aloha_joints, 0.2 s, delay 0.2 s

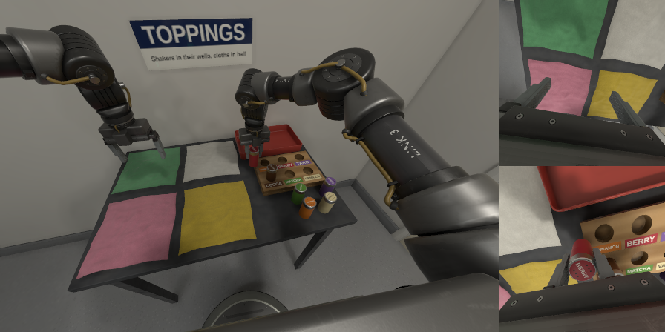R joints 105 2 -122 61 -68 28 -34, 638 -107 105, 0 0 -100, 7 -100 0, 41. L joints 122 26 -124 89 -72 29 149, 574 268 205, 0 0 -100, 0 -100 0, 110. Torso joints 671. Base. Head -9 46. Camera 130 -11 568, 69 -11 -72, -15 -99 0
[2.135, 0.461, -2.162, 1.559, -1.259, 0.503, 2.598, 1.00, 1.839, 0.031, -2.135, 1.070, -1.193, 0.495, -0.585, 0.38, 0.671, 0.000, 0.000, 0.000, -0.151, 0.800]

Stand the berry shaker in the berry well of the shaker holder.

[2.134, 0.461, -2.162, 1.561, -1.259, 0.502, 2.599, 1.00, 1.884, 0.160, -2.215, 1.112, -1.158, 0.535, -0.680, 0.28, 0.672, 0.000, 0.000, 0.000, -0.151, 0.800]
